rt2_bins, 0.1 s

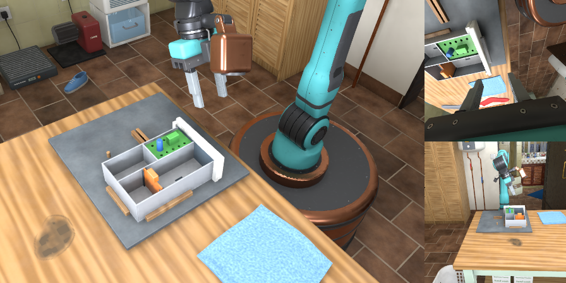R 568 145 174, -4 40 -92, -99 -12 -1, 50. Camera 920 652 659, -42 -58 -70, -84 53 6

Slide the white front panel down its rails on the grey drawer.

0 128 128 128 128 128 128 139
